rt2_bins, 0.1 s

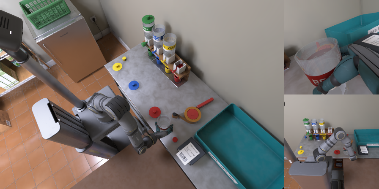R 310 -283 103, 66 58 -47, 66 -75 0, 81, tips 13 -12 103, 18 90 104, 4 83 105. Base. Camera 133 -492 1082, 17 42 -89, 81 -58 -12

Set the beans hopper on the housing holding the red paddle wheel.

0 128 128 128 128 128 128 38 128 133 129 128 125 129 128 127 128 128 128 128
